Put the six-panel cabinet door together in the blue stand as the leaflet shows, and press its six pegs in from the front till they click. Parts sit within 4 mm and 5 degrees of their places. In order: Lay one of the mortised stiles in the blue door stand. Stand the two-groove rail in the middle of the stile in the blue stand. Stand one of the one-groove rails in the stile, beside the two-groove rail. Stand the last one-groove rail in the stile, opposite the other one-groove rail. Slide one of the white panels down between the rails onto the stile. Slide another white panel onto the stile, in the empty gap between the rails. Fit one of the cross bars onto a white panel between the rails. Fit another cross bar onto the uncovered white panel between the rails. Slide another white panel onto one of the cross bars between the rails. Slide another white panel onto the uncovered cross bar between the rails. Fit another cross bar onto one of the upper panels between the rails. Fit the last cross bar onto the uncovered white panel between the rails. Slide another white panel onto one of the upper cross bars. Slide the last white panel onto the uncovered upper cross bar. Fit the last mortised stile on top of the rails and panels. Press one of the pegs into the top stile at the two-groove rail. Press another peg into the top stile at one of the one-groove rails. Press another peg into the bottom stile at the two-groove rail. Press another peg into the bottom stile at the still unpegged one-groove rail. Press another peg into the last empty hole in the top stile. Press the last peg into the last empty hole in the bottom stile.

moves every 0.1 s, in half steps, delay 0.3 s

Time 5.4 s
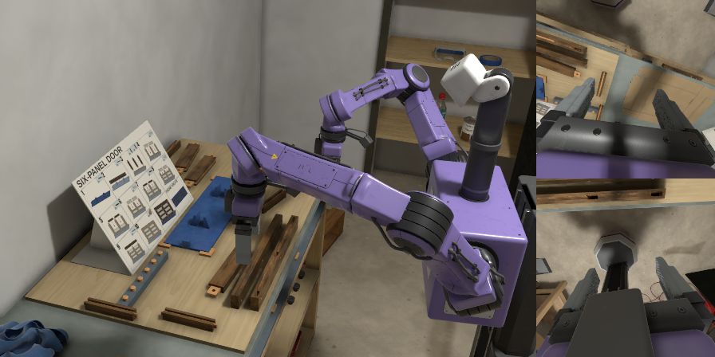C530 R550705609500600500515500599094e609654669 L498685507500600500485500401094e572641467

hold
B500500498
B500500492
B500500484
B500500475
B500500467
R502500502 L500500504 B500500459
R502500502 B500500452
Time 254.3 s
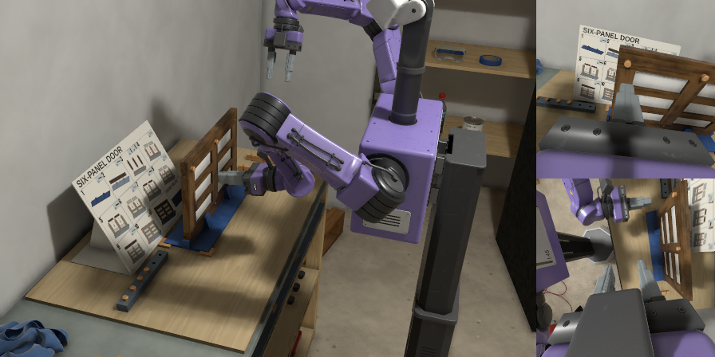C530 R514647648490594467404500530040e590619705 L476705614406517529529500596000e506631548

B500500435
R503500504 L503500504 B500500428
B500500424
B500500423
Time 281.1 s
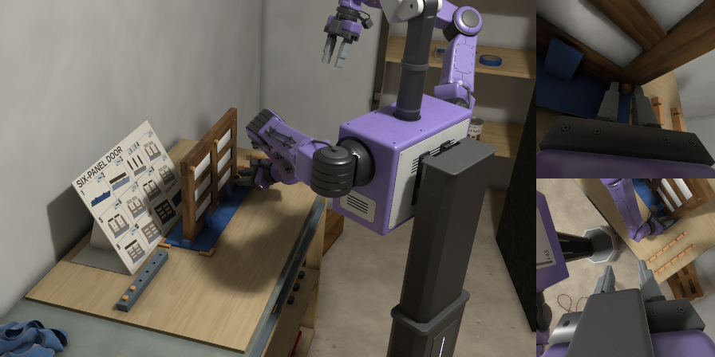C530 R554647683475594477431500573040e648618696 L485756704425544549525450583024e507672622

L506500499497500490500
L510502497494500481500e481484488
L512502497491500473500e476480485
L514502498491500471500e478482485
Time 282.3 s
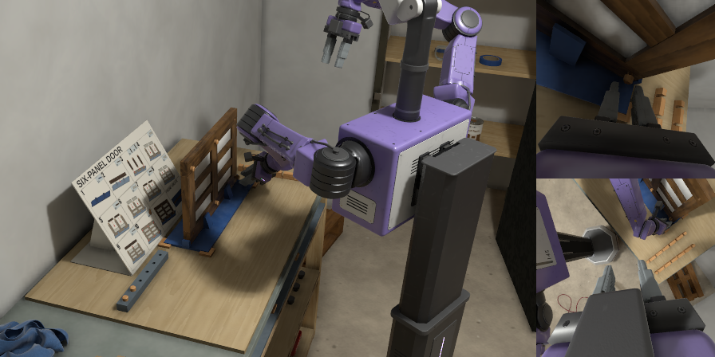C530 R554647683475594477431500573040e648619696 L489757704439566544512452587024e501667618

L498502498
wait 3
L500500500500500500476
hold
hold
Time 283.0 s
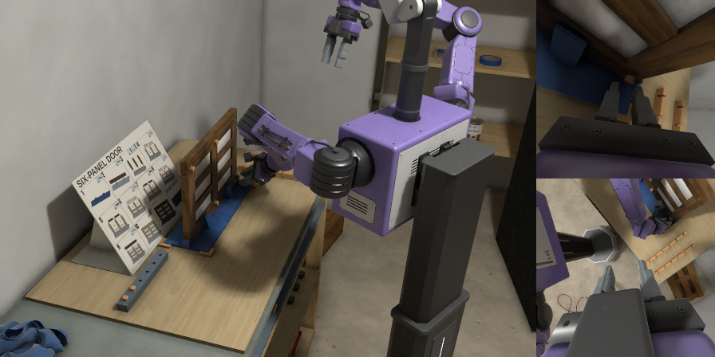C530 R554647683475594477431500573040e648619696 L489757704439566544512452587024e501667618

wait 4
L496498502
L489498505
L483498506
L477500505
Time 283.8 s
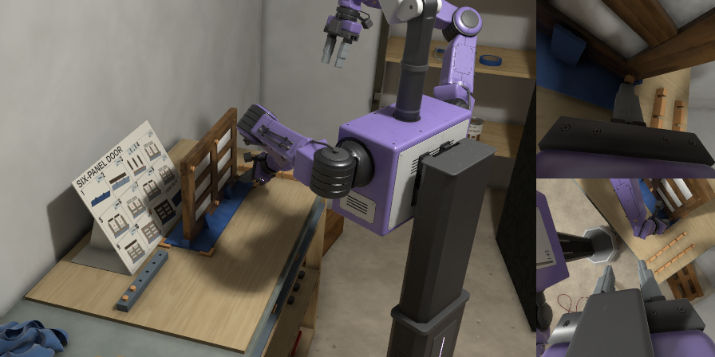C530 R554647683475594477431500573040e648619696 L489757704439566544512452587000e501667618

L473500505
L469502506
hold
hold
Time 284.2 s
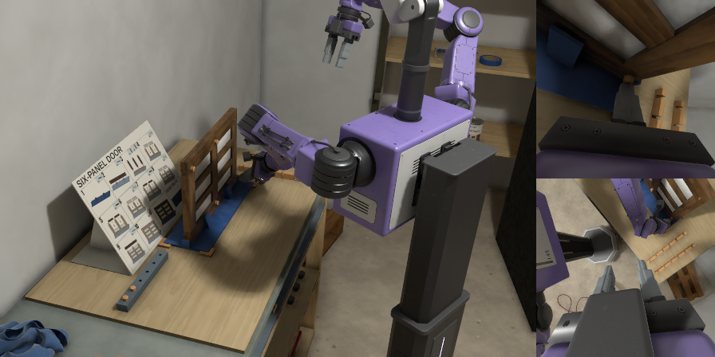C530 R554647683475594477431500573040e648619696 L488757704440566545512452587000e501667618

hold
hold
L500500496
L524500489
L550500474500500500500e505488505
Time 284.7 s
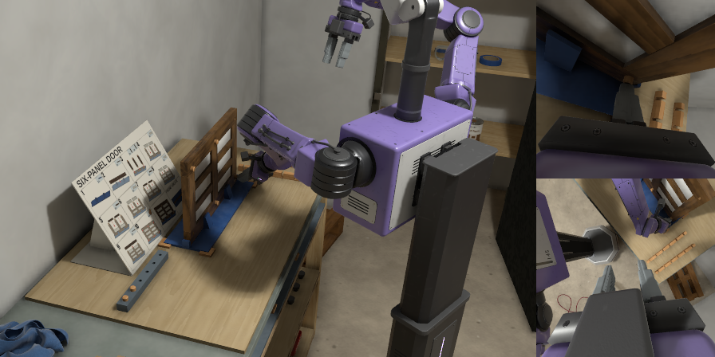C530 R554647683475594477431499573040e648619696 L487757705440566545512452587000e501667618

L572498456498500498500e504482502
L573490426497502496500e486466486
L565488399491502493500e475454475
L533486375487504488500e452442450
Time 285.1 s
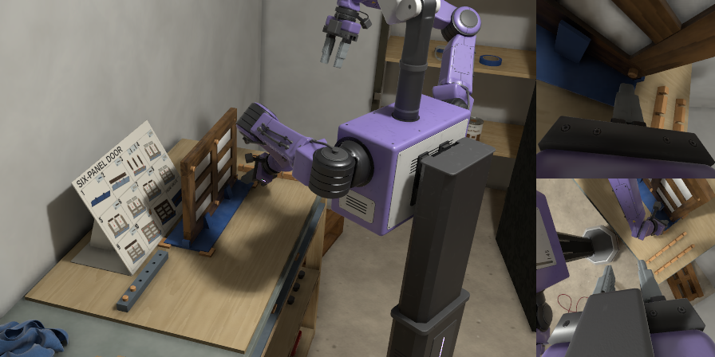C530 R553647683475594476431500573040e648619696 L492757702440566544512452587000e501666618

L503486363484506486530e442440432
L477486358484506484500e434440413
L465486357482506484500e434446399
L459484358480506481500e438448384
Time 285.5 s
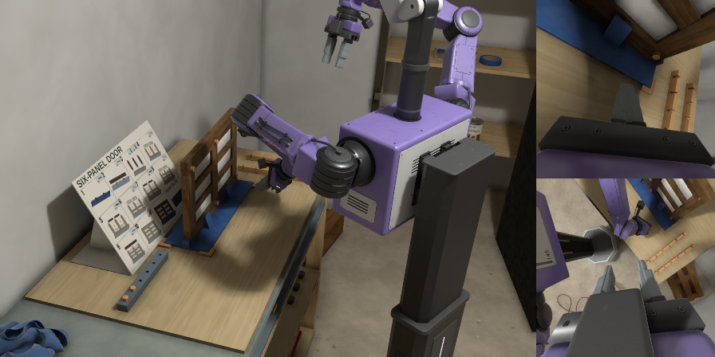C530 R554647683475594476431500573040e648619696 L502755684444571542512456589002e497659614

L452484361478506481500e441452368
L446484364478508479500
L442486366478508479500
L440486368478508479500
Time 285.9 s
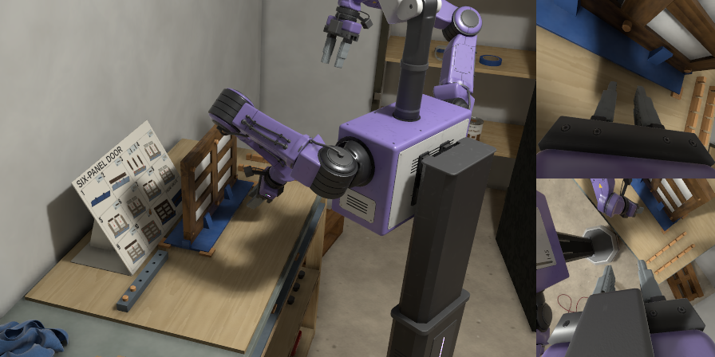C530 R554647683475594476431500573040e648618696 L496752658454581536512465593030e485648596

L438484367479510477500e497470340
L435484371479510477500e511476340
L433484373479510475500e524482352
L430486377481510477500e536486371
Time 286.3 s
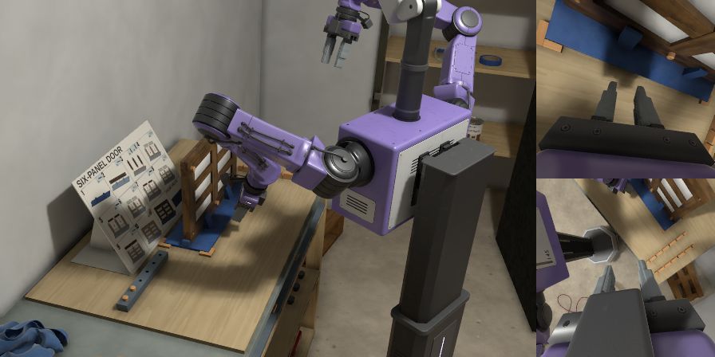C530 R553647683475594476431500573040e648619696 L486749634467590527513476596030e479640569

L426484378481510477500e540490388
L424486380481510477500e539492412
L422486382481510476500e534478450
L417488383481510476500e528466485
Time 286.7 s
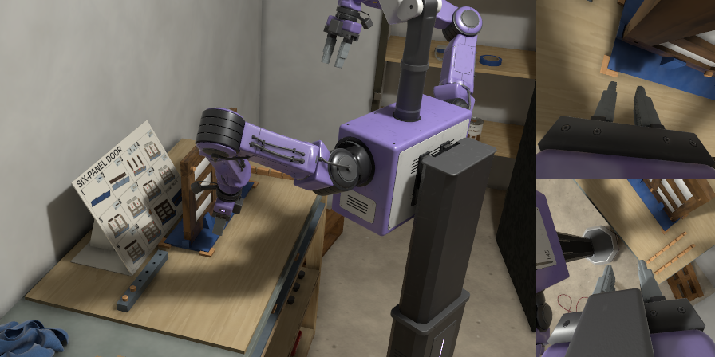C530 R554647683475594476431500573040e648619696 L474746611482597518517485597030e482637542

L411486386483510478500e517466508
L407486390484510480500e506478519
L402488393486510480500e493502509
L398494397486508482500
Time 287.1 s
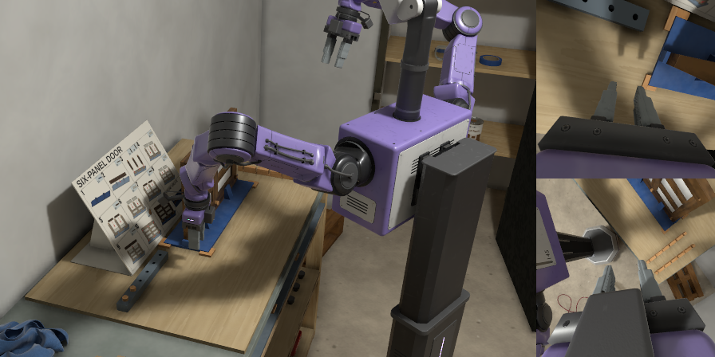C530 R554647683475594477431500573040e648618696 L460744589498600508521493597030e489634530

L395502405488508482500
L393520420490506487500
L401540438493504491500
L428552461495502495500
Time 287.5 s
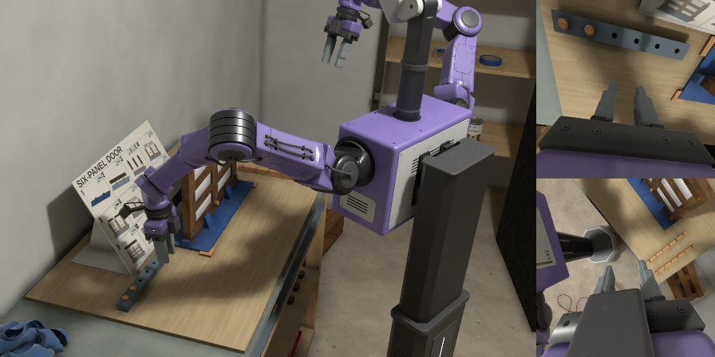C530 R554647683475594477431500573040e648618696 L442742570510599500526498596030e489633531

L458550479
L481534492
hold
hold
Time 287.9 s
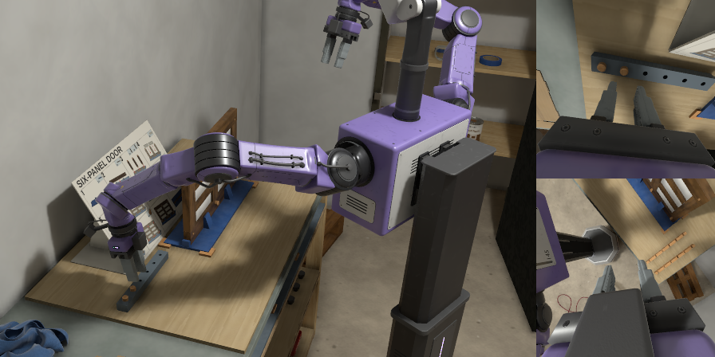C530 R553647683475594477431500573040e648618696 L426749560517598495529500596030e481647533

hold
hold
hold
hold
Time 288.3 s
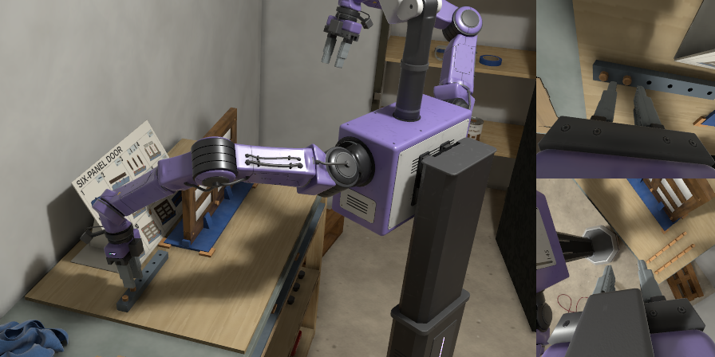C530 R554647683475594477431500573040e648618696 L425752559516598495529500596030e479651534

hold
L502498502
hold
hold
hold
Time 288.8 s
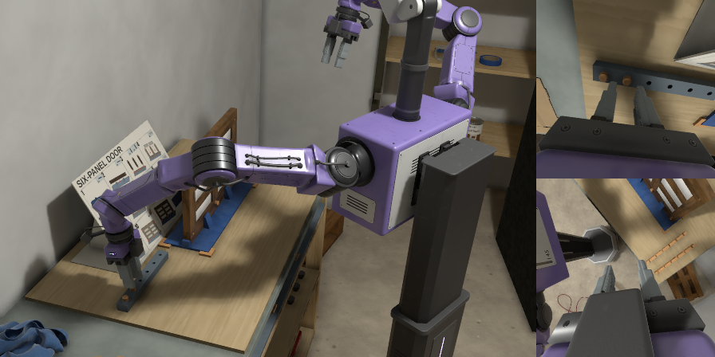C530 R554647683475594477431500573040e648618696 L425752559516599495529500596030e479651534

L500514500
L500528500
L500534500
L498530500
L498518500
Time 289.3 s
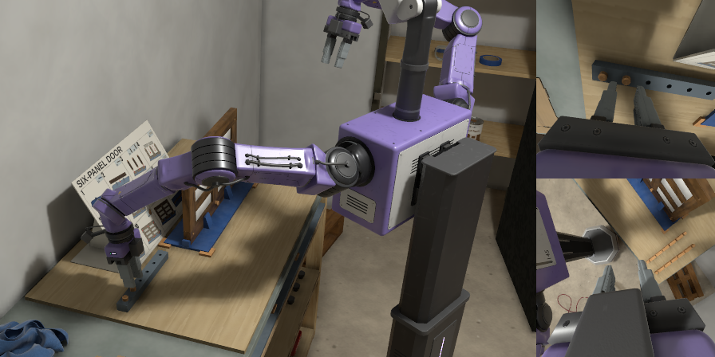C530 R554647683475594477431500573040e648618696 L425753559516599495529500596030e479651535

hold
hold
L502498500500500500470
hold
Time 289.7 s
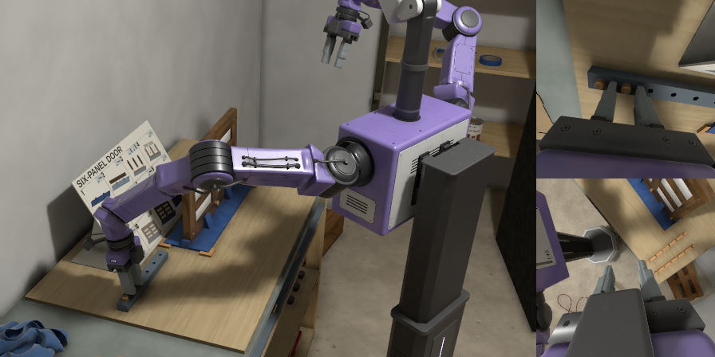C530 R553647683475594477431500573040e648618696 L425758559517598495529500596030e478654536

L500500500
hold
L500498500
L500482500
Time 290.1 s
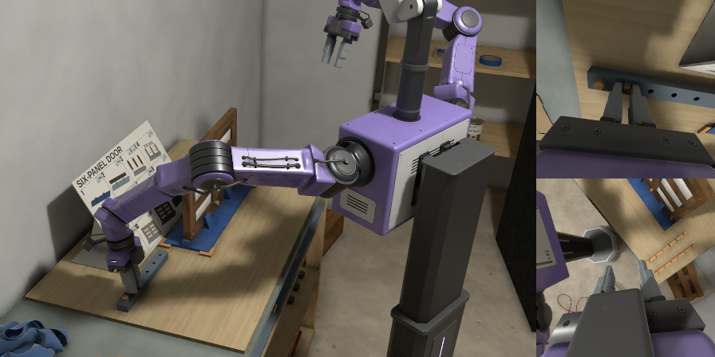C530 R554647683475594477431500573040e648618696 L425758559516598495529500596014e478654536

L500464500
L500452500
L502456500
L502470500
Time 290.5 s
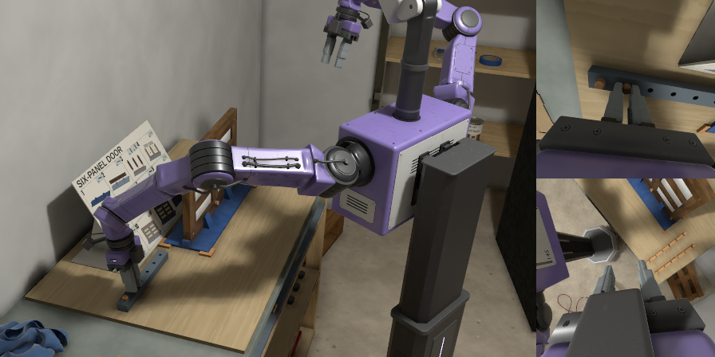C530 R553647683475594477431500573040e648618696 L425757559516599495529500596014e478653536

hold
hold
hold
hold
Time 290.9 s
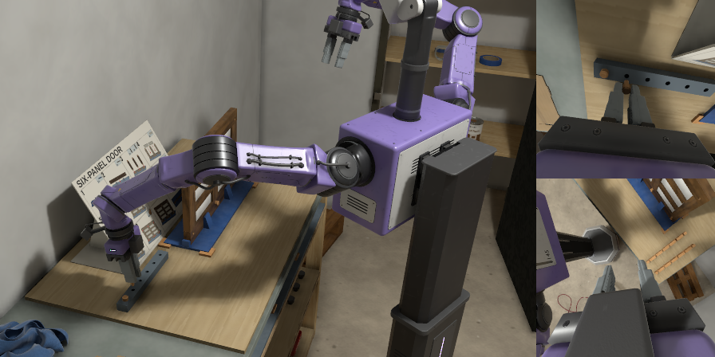C530 R554647683475594477431500573040e648618696 L425750559516599495529500596014e480649534

Le501508492
Le505520476
Le506534465
Le509542459
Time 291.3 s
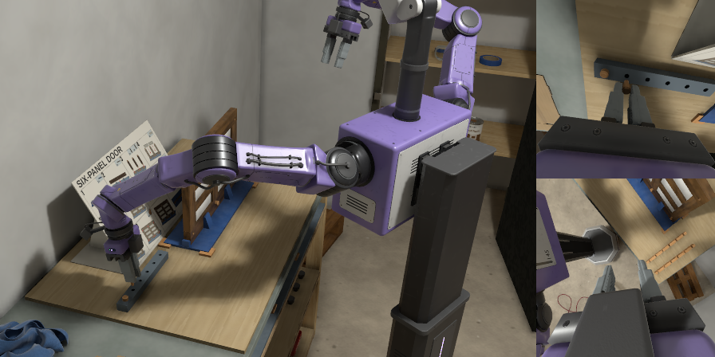C530 R553647683475594477431500573040e648618696 L425750559517598495529500596014e480649534

Le509548461
Le508546467
Le507540475
L502498500e507540477
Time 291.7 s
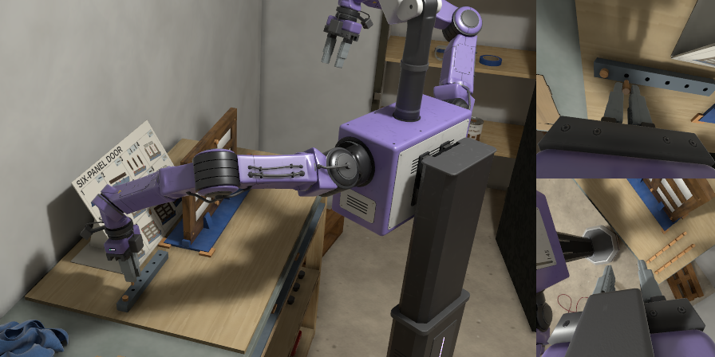C530 R554647683475594477431500573040e648619696 L425749559517598495529500596014e481654529

L520486500e521546458
L542470499498500500500e538568436
L574454503490500503500e555594426
L598444506479498508500
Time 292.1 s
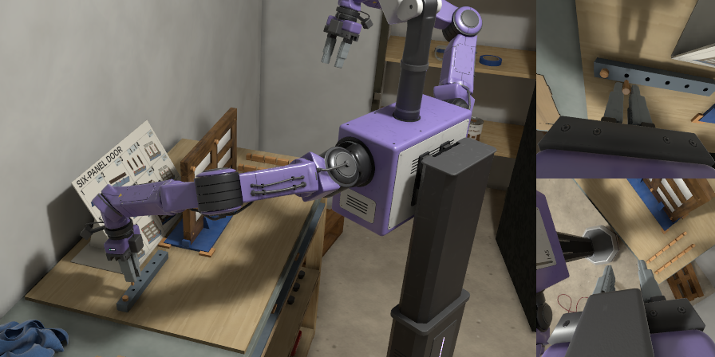C530 R554647683475594476431500573040e648619696 L425749559517598495529500596014e482662523

L609440513466498516500
L610438525457498523500
L604444543452498528500
L597448560451498534500
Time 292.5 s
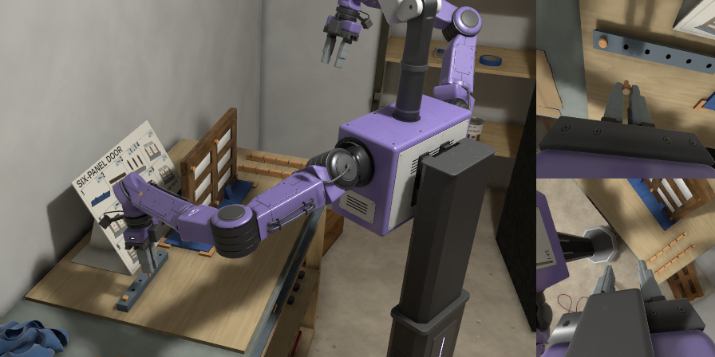C530 R553647683475594477431500573040e648619696 L438741560513598488528508596014e492678511

L587454577456500543500
L580454590462502550500e420380609
L571458599471504555500e426362648
L566462607479506556500e442358680
